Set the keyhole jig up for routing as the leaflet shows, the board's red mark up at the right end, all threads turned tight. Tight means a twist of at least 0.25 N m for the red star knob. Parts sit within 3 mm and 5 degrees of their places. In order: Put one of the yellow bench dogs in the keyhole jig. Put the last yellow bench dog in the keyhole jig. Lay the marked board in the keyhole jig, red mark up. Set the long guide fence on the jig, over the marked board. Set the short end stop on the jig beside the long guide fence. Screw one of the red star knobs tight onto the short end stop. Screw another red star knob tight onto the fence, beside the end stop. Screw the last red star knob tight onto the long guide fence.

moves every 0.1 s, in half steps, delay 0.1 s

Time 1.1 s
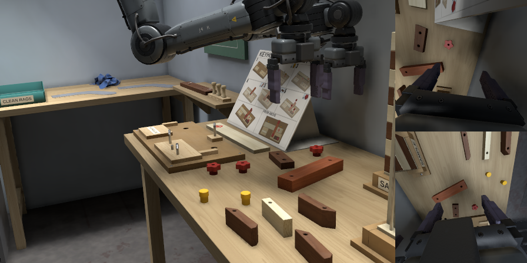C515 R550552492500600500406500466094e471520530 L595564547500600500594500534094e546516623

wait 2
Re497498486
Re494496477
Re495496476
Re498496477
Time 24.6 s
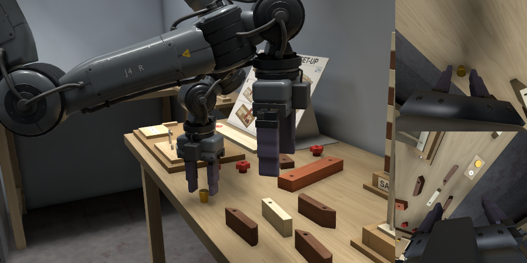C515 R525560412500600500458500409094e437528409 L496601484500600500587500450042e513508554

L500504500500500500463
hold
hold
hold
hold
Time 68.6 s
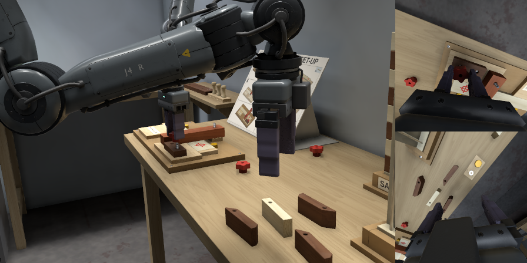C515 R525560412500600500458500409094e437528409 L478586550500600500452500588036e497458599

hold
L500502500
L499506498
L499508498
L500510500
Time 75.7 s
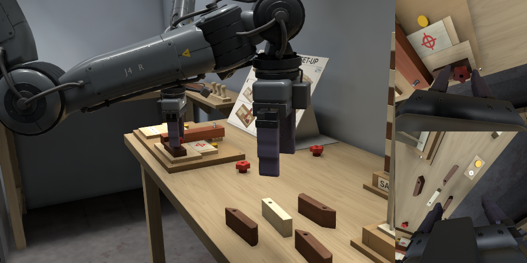C515 R525560412500600500458500409094e437528409 L479591550500600500491500400049e496462599

L500500500500384500500
L500500500500382500500
L500500500500382500500
L500500500500384500500
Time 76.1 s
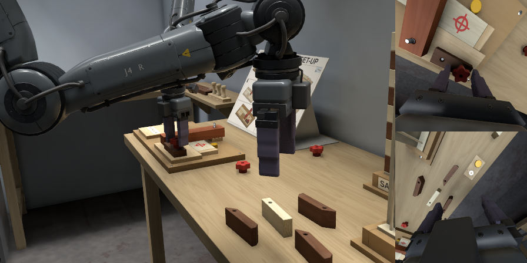C515 R525560412500600500458500409094e437528409 L479591549500600500572500430049e496462599

L500500500500390500500
L500500500500416500500
L500500500500446500500
L500500500500460500500
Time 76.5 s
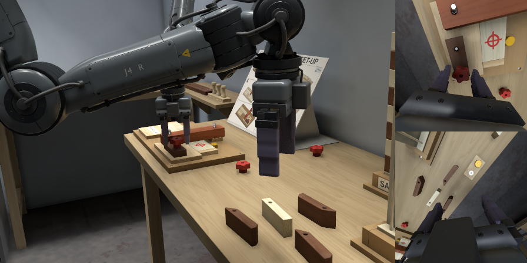C515 R525560412500600500458500409094e437528409 L479591549500600500600500501049e495462599

L500500500500462500500
L500500500500462500500
L500500500500456500500
L500500500500428500500
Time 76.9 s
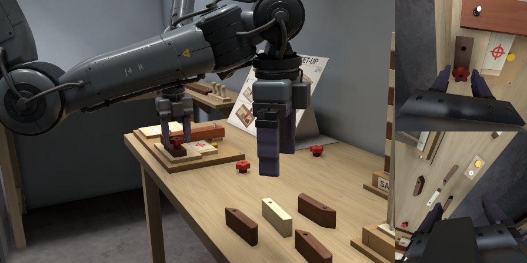C515 R525560412500600500458500409094e437528409 L479591549500600500595500531049e495462599

L500500500500400500500
L500500500500388500500
L500500500500384500500
L500500500500382500500
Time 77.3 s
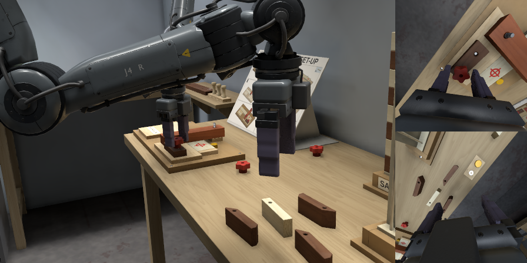C515 R525560412500600500458500409094e437528409 L479591549500600500555500584049e495462599

L500500500499386498500
L501500502499402498500
L499500503500424500460
L501500502500452500460
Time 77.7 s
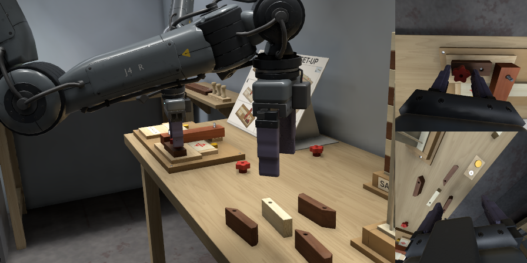C515 R525560412500600500458500409094e437528409 L479591550500600500475500597049e495462600

L500500500500474500460
hold
L498500501500496500500
L498500501500500500460
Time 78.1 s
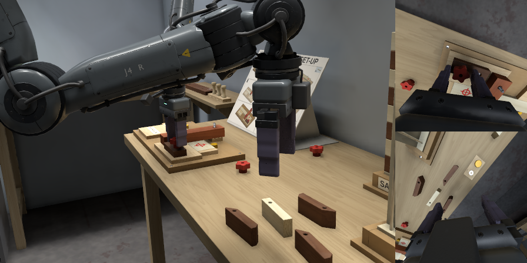C515 R525560412500600500458500409094e437528409 L479591550500600500452500588041e495462600

hold
hold
hold
L500500500500528500500
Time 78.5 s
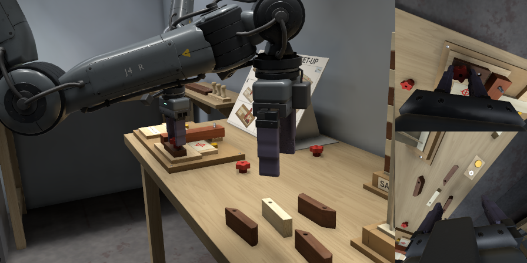C515 R525560412500600500458500409094e437528409 L479591550500600500452500588036e495462600

L500500500500560500500
L500500500500584500500
L500500500501600502500
L500500500501606502500
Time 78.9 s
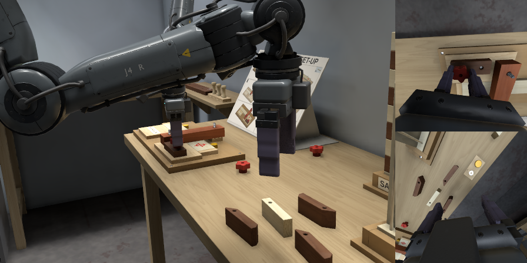C515 R525560412500600500458500409094e437528409 L479591550501600500499500600036e495462600

L500500500500608500500
L500500500500608500500
L500500500501608502500
L500500500501608502500
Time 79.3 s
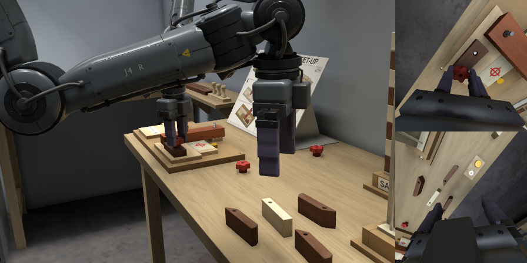C515 R525560412500600500458500409094e437528409 L479591549500600500572500569036e495462599

L500500500500608500500
L500500500500608500500
L501500502502610499500
L501500502502608499500
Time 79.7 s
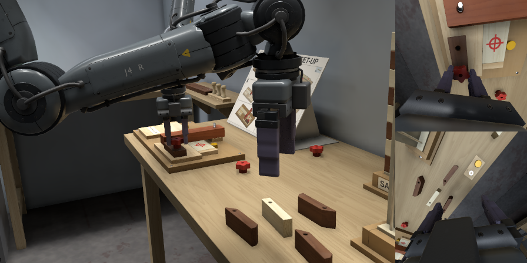C515 R525560412500600500458500409094e437528409 L479591549500600500600500494036e495462599

L501500502502608499500
L501500502502608499500
L501500502502610499500
L501500502502610499500
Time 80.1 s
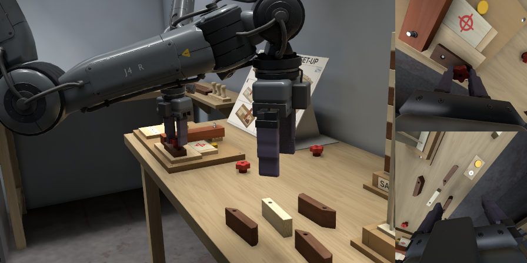C515 R525560412500600500458500409094e437528409 L479591549500600500564500423036e495462599

L501500502502608499500
L501500502502608499500
L501500502502608499500
L501500502500608500500
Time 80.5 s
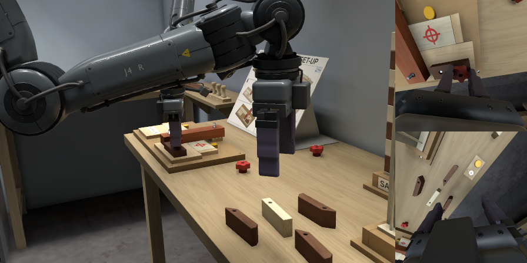C515 R525560412500600500458500409094e437528409 L479591549500600500487500401036e496463599

L503500501500608500500
L502500499500608500500
L502500499500606500500
L502500499500592500500
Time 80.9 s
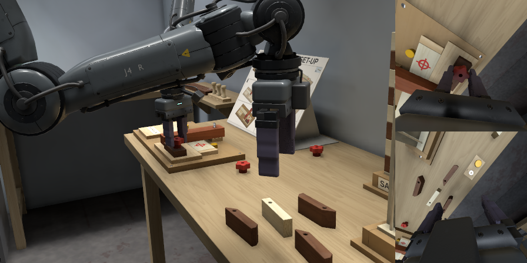C515 R525560412500600500458500409094e437528409 L479591549500600500419500442036e496463599

L502500499500572500513
L502500499500540500500
hold
hold
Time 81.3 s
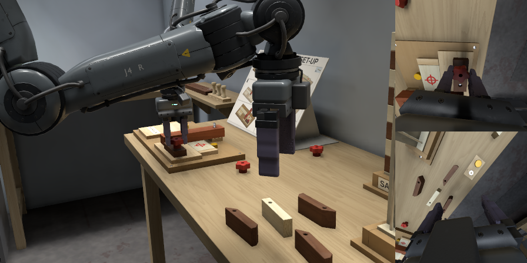C515 R525560412500600500458500409094e437528409 L479591550500600500402500482036e496462599

hold
hold
L498500501500500500500
hold
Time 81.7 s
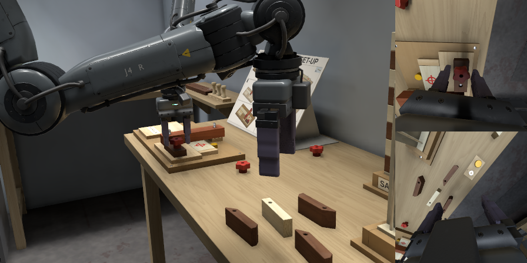C515 R525560412500600500458500409094e437528409 L479591549500600500402500481049e496463599

L498500501500496500500
L502500499500470500500
L502500499500440500500
L502500499500412500500
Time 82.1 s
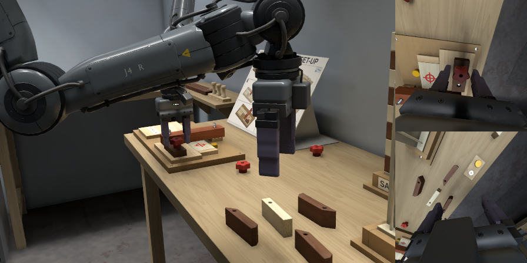C515 R525560412500600500458500409094e437528409 L479591549500600500406500466049e496462599

L500500500500392500500
L498500501500386500500
L500500500500384500500
L500500500500384500500
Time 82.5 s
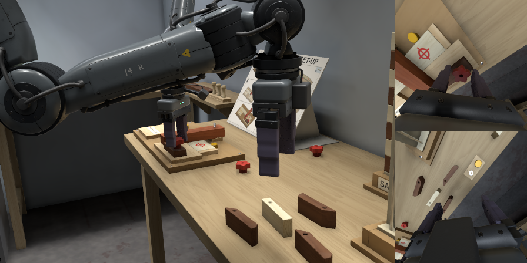C515 R525560412500600500458500409094e437528409 L479591550500600500459500409049e496462599

L500500500500384500500
L500500500500384500500
L500500500500384500500
L500500500500382500500
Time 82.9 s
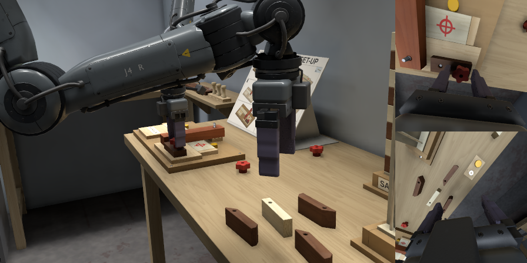C515 R525560412500600500458500409094e437528409 L479591549500600500544500410049e496462599

L500500500500382500500
L500500500500384500500
L500500500500384500500e504500499
L500500500500384500500
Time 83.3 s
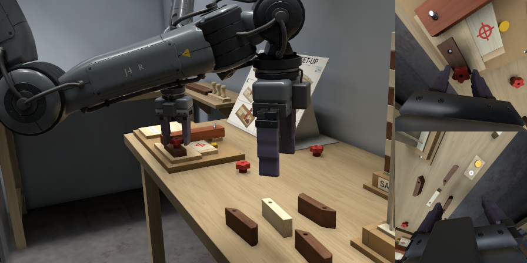C515 R525560412500600500458500409094e437528409 L479591549500600500598500478049e495463599

L502500499500384500500
L500500500500384500500
L500500500500384500500
L498500501500382500500
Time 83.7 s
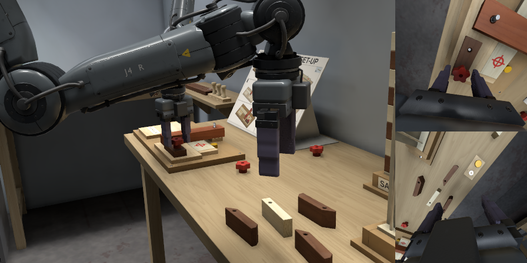C515 R525560412500600500458500409094e437528409 L479591549500600500579500561049e496463599

L500500500500382500500
L500500500500384500500
L500500500500388500500
L499500503500402500500
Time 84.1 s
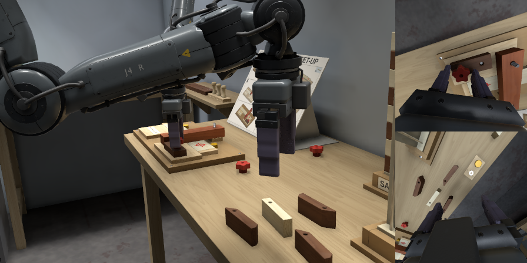C515 R525560412500600500458500409094e437528409 L479591549500600500503500600049e495463599

L499500503500422500460
L501500502500450500460
L500500500500474500460
L500500500500490500500
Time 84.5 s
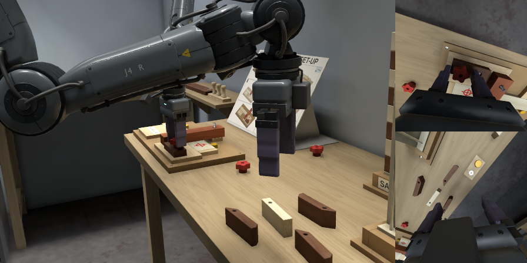C515 R525560412500600500458500409094e437528409 L479591550500600500454500589049e495463599

hold
L500500500500500500463
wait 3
L500500500500528500500
L500500500500560500500
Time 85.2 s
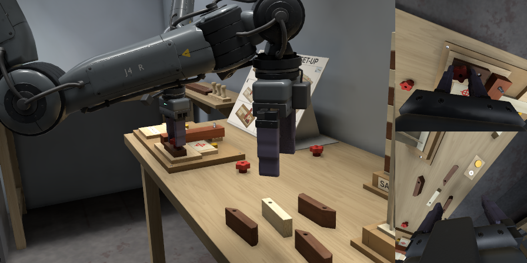C515 R525560412500600500458500409094e437528409 L479591550500600500452500588036e495463599

L500500500500584500500
L500500500500600500500
L500500500500608500500
L500500500500608500500
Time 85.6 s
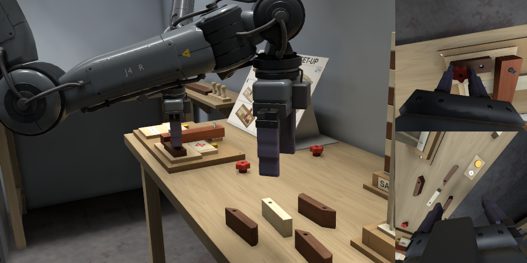C515 R525560412500600500458500409094e437528409 L479591550500600500509500600036e495463599

L500500500500608500500
L500500500500608500500
L500500500501608502500
L500500500501608502500
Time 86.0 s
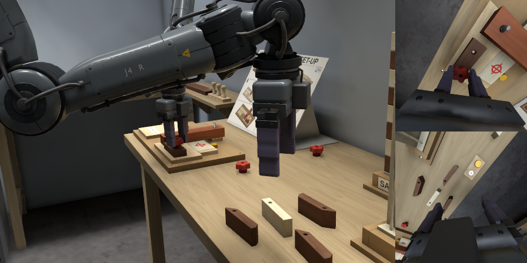C515 R525560412500600500458500409094e437528409 L479591549501600500579500561036e495463599

L500500500500608500500
L500500500500610500500
L500500500500610500500
L500500500500608500500
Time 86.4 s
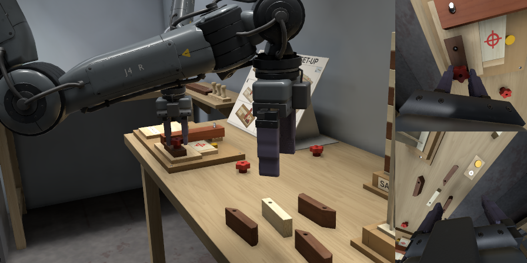C515 R525560412500600500458500409094e437528409 L479591549500600500599500483036e496463599

L500500500500608500500
L500500500502608499500
L500500500502608499500
L501500502500608500500
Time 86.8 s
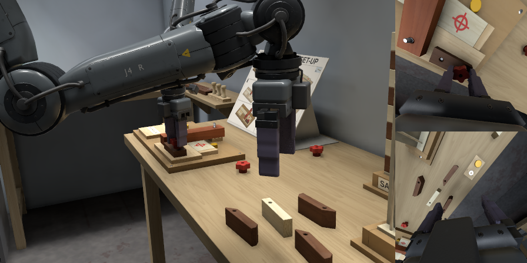C515 R525560412500600500458500409094e437528409 L479591549500600500555500417036e496463599

L501500502500608500500
L501500502502608499500
L501500502502608499500
L501500502502608499500
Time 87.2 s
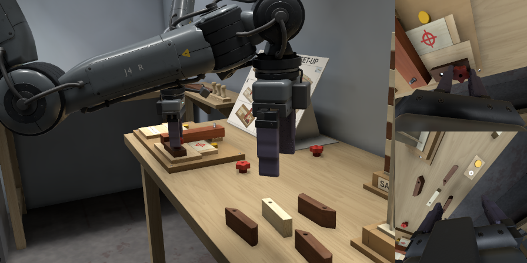C515 R525560412500600500458500409094e437528409 L479592549500600500477500403036e496463599

L501500502502608499500
L501500502502606499500
L501500502502592499500
L500500500502572499513
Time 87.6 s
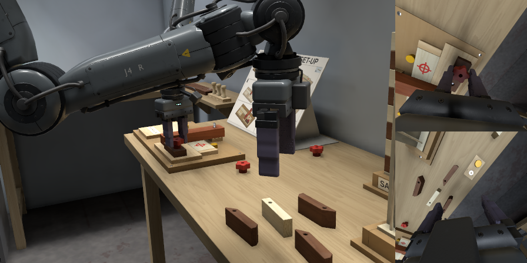C515 R525560412500600500458500409094e437528409 L479592549500600500413500450036e496463599

L500500500502540499500
L500500500500514500500
hold
L500500500500494500500
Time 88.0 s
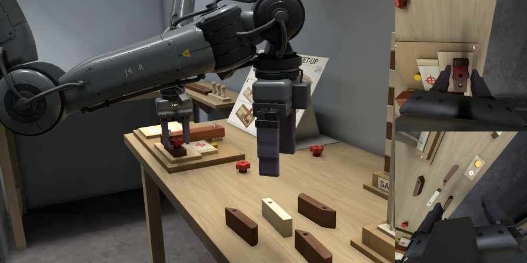C515 R525560412500600500458500409094e437528409 L479592549500600500402500482049e496463599

L502500499500470500500
L502500499500442500500
L503500501502416499500
L500500500502398499500
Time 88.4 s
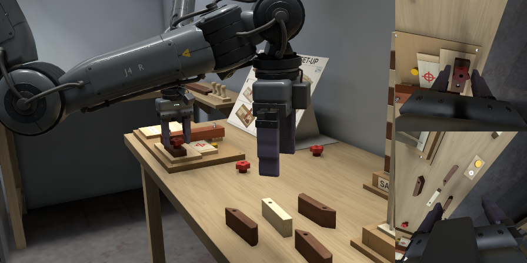C515 R525560412500600500458500409094e437528409 L479592549500600500408500461049e496463599

L500500500500390500500
L500500500499388498500
L501500502499388498500
L498500501500388500500
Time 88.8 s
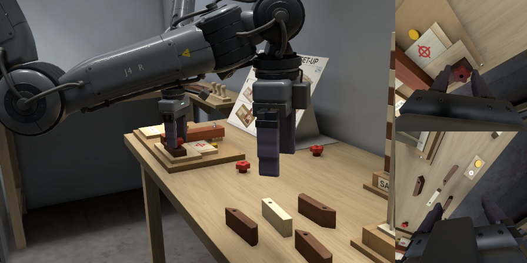C515 R525560412500600500458500409094e437528409 L479592550500600500465500406049e496463599

L500500500500388500500
L501500497500388500500
L500500500500388500500
L500500500500388500500
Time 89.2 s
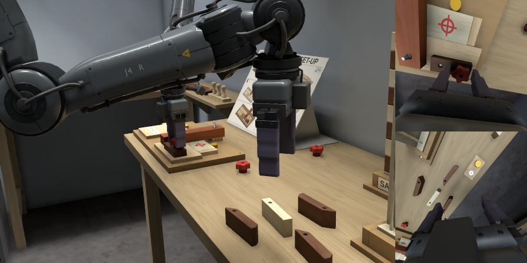C515 R525560412500600500458500409094e437528409 L479592549500600500547500412049e496463599

L500500500500390500500
L500500500500388500500
L500500500500388500500
L500500500500388500500
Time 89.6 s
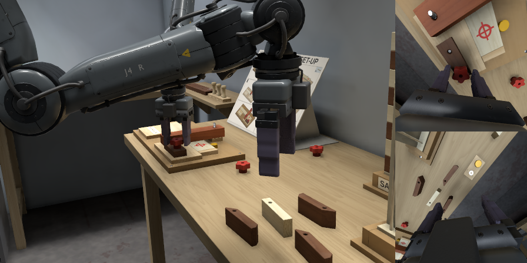C515 R525560412500600500458500409094e437528409 L479592549500600500597500477049e495463599

L500500500500388500500
L500500500500390500500
L500500500500390500500
L500500500500390500500
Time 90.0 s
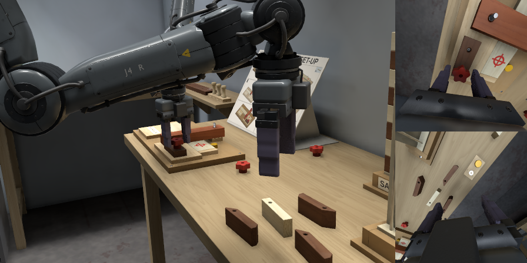C515 R525560412500600500458500409094e437528409 L479592549500600500582500557049e495463599

L500500500500406500500
L499500498500426500460
L499500498500452500460
L500500500500474500460
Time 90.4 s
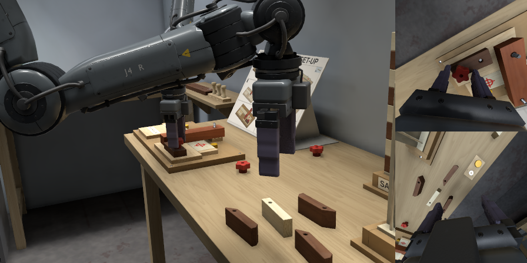C515 R525560412500600500458500409094e437528409 L479592549500600500525500597049e495463600

hold
L500500500500498500460
L500500500500500500463
hold
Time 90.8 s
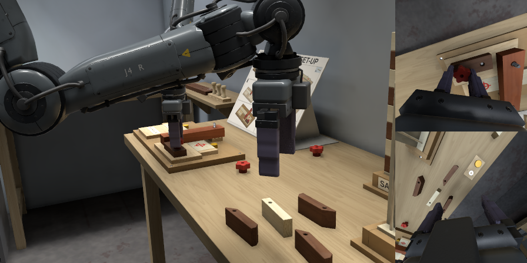C515 R525560412500600500458500409094e437528409 L479592549500600500513500599036e495463600

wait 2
L500500500500528500500
L500500500500560500500
L500500500500584500500
L500500500500598500500
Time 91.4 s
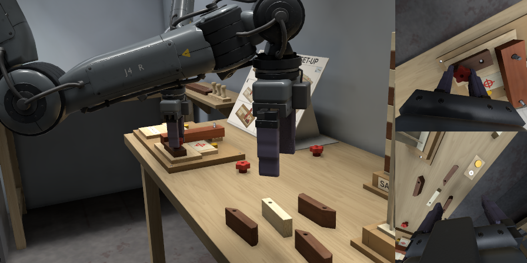C515 R525560412500600500458500409094e437528409 L479592549500600500535500594036e495463600

L501500502500606500500
L501500502500608500500
L501500502500610500500
L501500502500608500500
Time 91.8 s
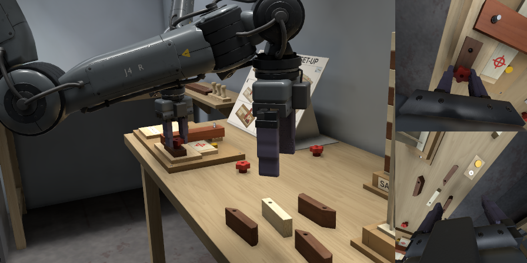C515 R525560412500600500458500409094e437528409 L479592549500600500591500542036e495463599

L501500502500608500500
L501500502500608500500
L501500502500608500500
L501500502500608500500
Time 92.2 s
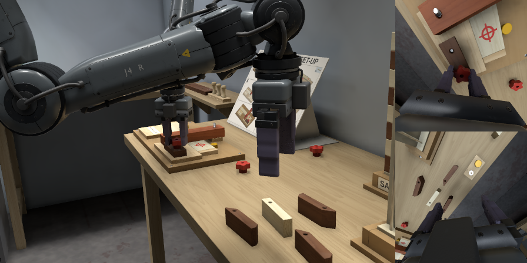C515 R525560412500600500458500409094e437528409 L479592549500600500593500463036e495463599

L503500501500610500500
L503500501500610500500
L503500501500608500500
L503500501500608500500
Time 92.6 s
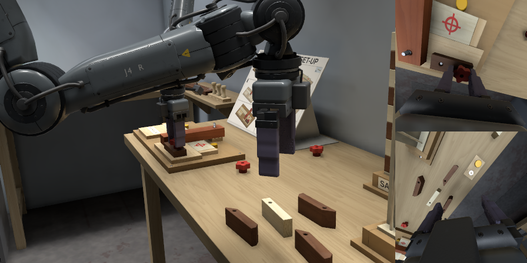C515 R525560412500600500458500409094e437528409 L479592550500600500535500406036e495463599

L503500501500608500500
L503500501500606500500
L502500499500590500500
L502500499500572500500
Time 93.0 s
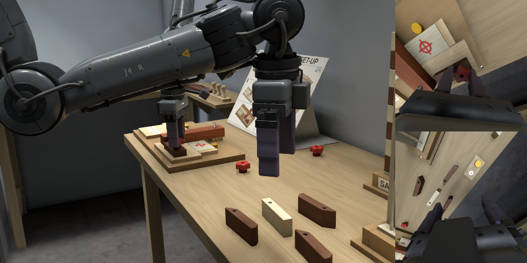C515 R525560412500600500458500409094e437528409 L479592550500600500457500410036e496463599

L502500499500556500500
L502500499500544500500
L501500502500526500500
hold
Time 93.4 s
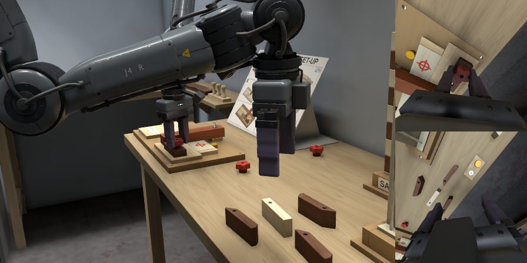C515 R525560412500600500458500409094e437528409 L479592549500600500423500437037e496463599

L500500504502504499500
hold
hold
L501500504502502499513
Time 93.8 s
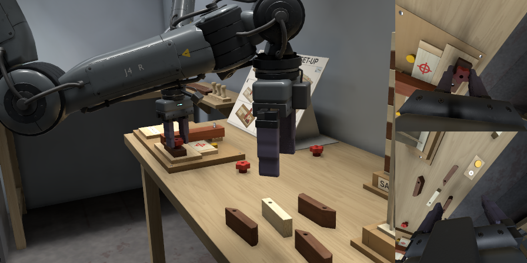C515 R525560412500600500458500409094e437528409 L479592549500600500420500440037e496463599

hold
hold
hold
L498500501500500500500
hold
